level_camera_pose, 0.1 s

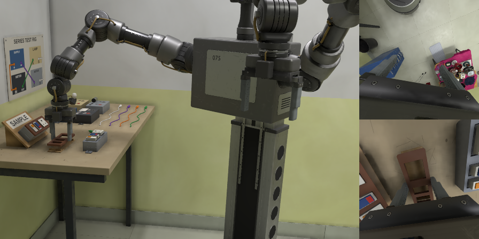R -458 486 1516, 0 100 0, 99 0 -10, 57. L 207 199 872, 0 100 0, 77 0 -64, 110. Base. Camera 523, 1 25 97, 100 -3 0
R385622629500600500599500490057 L552550468500600500577500436110 B500500500

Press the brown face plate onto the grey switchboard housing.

R390612629500600500599500490048
